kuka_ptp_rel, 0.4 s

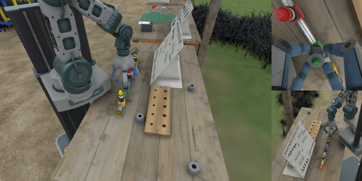R joints -2 -89 -5 141 0 44 125, 219 243 95, 0 0 -100, 84 -55 0, 44, tips 0 -32 157, 31 0 157, 0 31 157, -32 0 158. Torso joints 581. Base. Camera 776 -108 588, -61 46 -65, 61 79 -2

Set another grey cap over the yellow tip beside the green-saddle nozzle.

PTP_REL {A1 0.57, A2 -0.02, A3 -4.89, A4 -3.40, A5 -0.02, A6 8.32, A7 -4.01}
GRIP(44.4)
